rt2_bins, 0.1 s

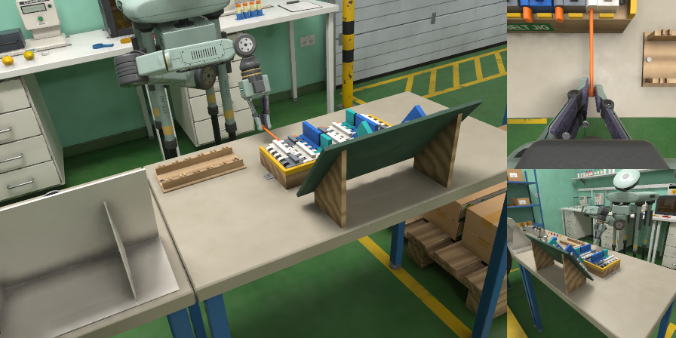R 657 77 903, 34 -1 -94, 0 -100 1, 11. Base. Camera 1792 -378 1462, -81 29 -51, 39 91 -10

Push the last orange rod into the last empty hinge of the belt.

0 136 128 128 128 128 128 255 128 128 128
